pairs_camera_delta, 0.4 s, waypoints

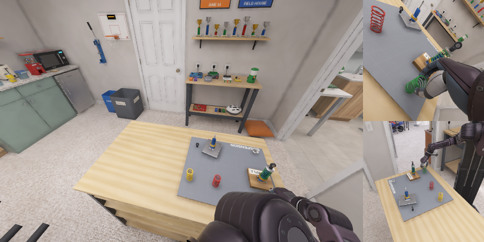R 393 347 516, 1 79 62, 5 -62 79, 26, tips 12 20 104, 20 58 106, 5 59 105, -8 34 50, -18 34 46. Base. Head -42 38. Camera 673, 0 -79 -62

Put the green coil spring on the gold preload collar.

position x=-1 y=-15 z=-11 rotation rx=+0.0 ry=+0.1 rz=-0.1 grip=-14 thumb thumb_x=+1 thumb_y=+5 thumb_z=-1 index index_x=+0 index_y=-2 index_z=+0 middle middle_x=+0 middle_y=-3 middle_z=+0 ring ring_x=+0 ring_y=+1 ring_z=-1 little little_x=+0 little_y=+0 little_z=+0 | base forward=+0 left=+0 turn_left=+0.0 | head pan=+0.6 tilt=+0.1
